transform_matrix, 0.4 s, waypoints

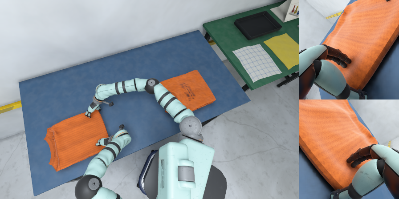R 670 -141 823, 4 8 -100, 44 89 9, 62, tips 12 2 104, 18 77 105, 4 77 106. L 506 -7 825, 8 5 -100, -86 -51 -10, 62, tips 12 -2 104, 18 -77 105, 3 -77 105. Base. Camera 260 42 1821, 12 -39 -91, -91 -41 6
right matrix: -0.896 0.442 0.042 0.670 0.444 0.892 0.077 -0.141 -0.003 0.088 -0.996 0.823; gripper: 0.062; thumb: 0.012 0.002 0.104; index: 0.018 0.077 0.105; middle: 0.004 0.077 0.106
left matrix: 0.509 -0.857 0.085 0.506 -0.861 -0.507 0.051 -0.007 -0.001 -0.099 -0.995 0.825; gripper: 0.062; thumb: 0.012 -0.002 0.104; index: 0.018 -0.077 0.105; middle: 0.003 -0.077 0.105
base: 0.000 0.000 0.000

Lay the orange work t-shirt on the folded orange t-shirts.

right matrix: -0.895 0.443 0.043 0.670 0.445 0.892 0.077 -0.140 -0.004 0.088 -0.996 0.822; gripper: 0.063; middle: 0.003 0.078 0.105
left matrix: 0.506 -0.858 0.087 0.506 -0.863 -0.503 0.050 -0.006 0.001 -0.101 -0.995 0.823; gripper: 0.063
